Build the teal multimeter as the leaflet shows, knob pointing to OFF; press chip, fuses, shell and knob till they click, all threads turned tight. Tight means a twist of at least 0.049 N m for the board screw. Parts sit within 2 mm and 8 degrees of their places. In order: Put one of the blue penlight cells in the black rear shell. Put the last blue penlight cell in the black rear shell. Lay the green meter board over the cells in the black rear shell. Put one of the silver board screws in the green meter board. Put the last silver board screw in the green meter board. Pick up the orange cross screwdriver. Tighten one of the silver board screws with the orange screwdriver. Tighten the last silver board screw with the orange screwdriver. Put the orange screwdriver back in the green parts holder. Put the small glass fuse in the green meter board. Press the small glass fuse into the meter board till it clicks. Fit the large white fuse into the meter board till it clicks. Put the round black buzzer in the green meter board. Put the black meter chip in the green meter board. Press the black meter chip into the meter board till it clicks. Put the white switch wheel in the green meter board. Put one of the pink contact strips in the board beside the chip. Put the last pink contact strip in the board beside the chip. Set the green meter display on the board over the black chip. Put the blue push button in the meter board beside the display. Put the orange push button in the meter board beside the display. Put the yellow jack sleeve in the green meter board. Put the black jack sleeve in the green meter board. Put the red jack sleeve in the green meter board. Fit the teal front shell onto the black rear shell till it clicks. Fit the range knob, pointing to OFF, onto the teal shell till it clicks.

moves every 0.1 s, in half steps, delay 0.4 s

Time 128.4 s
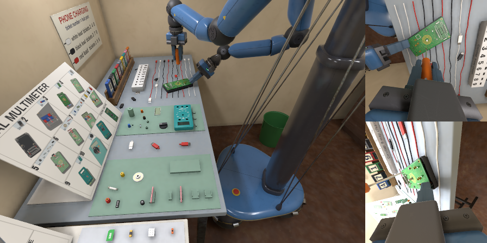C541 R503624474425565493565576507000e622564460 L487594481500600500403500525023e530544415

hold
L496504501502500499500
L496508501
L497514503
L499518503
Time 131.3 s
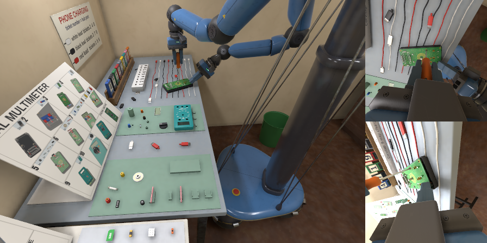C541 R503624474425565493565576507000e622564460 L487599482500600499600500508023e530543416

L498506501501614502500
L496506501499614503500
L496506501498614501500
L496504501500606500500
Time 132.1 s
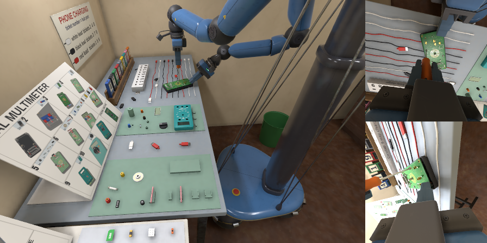C541 R503624474425565493565576507000e622564460 L487599482499600500485500401023e530543415

L498500501499390498500
L498502501499386498500
L498500501500386500500
L500500500500388500500
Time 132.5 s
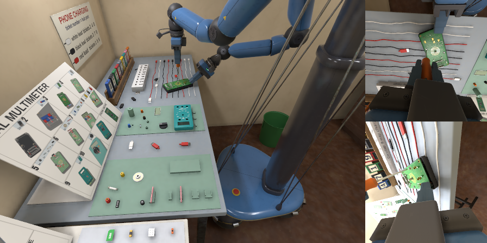C541 R503624474425565493565576507000e622564460 L487598482498600500511500401023e531544415

L500502500500388500500
L498502501499386498500
L499500503499386498500
L499500503500386500500
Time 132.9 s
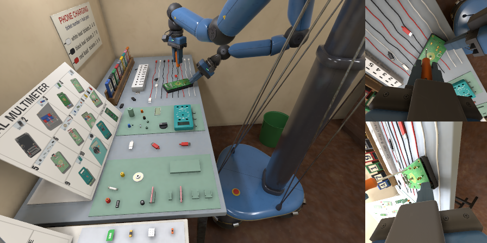C541 R503624474425566493565576507000e622564460 L487597482499600499583500444023e530544415

L500502500500386500500
L500502500500386500500
L498500501500386500500
L499500503500386500500
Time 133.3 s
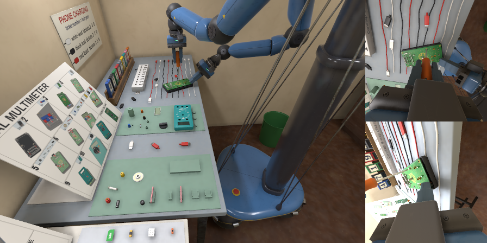C541 R503624474425566493565576507000e622564460 L487598482500600499596500527023e530543416

L499500503500386500500
L498500501502386499500
L498500501502386499500
L498502501499386498500
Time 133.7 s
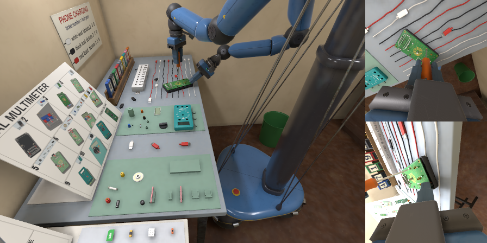C541 R503624474425565493565576507000e622564460 L487598482501600499541500591023e530543415

L499502503500386500500
L499500503500386500500
L498500501500386500500
L496502501500394500500
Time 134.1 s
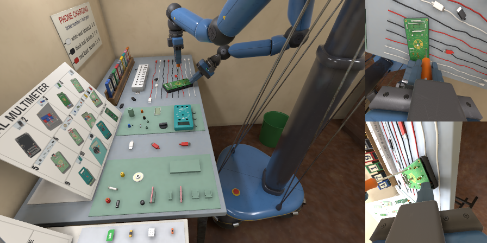C541 R503624474425565493565576507000e622564460 L487598482501600501457500590023e530544415

L498510501500436500500
L498518501500486500500
L498514501500544500500
L498506501500592500500
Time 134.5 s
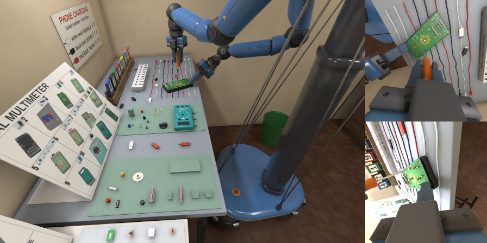C541 R503624474425565493565576507000e622564460 L487598482500600501404500527023e530544415

L498506501500612500500
L498506501500616500500
L498506501500616500500
L498506501500616500500
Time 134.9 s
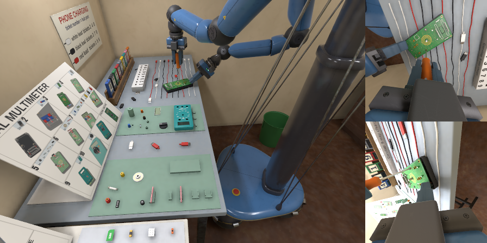C541 R503624474425565493565576507000e622564460 L487599482501600501414500551023e530544415

L498506501500616500500
L498506501500614500500
L498506501500616500500
L498506501500616500500
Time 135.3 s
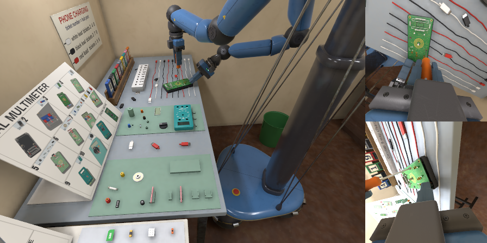C541 R503624474425565493565576507000e622564460 L487599482501600501473500596023e530543415

L498506501500616500500
L497506499501616502500
L497506499501616502500
L498506501498616501500
